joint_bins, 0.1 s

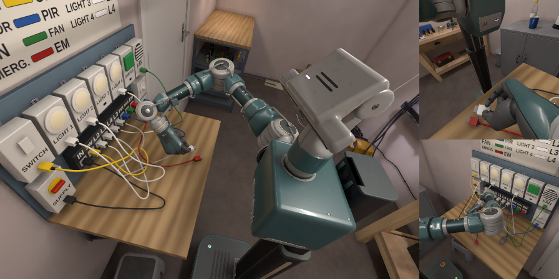R joints 102 51 -116 99 -47 100 117, 353 -220 129, -48 -46 -75, -55 82 -14, 1, tips 14 34 123, 17 55 123, 7 44 64, -10 42 56, -22 42 51. Torso joints 695. Base. Camera 253 312 738, 3 -71 -71, -97 -19 15

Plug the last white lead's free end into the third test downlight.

129 122 131 127 125 140 114 0 128 128 128 128 128 128 128 128 128 128 128 128 128 128 128 128 128 128 128
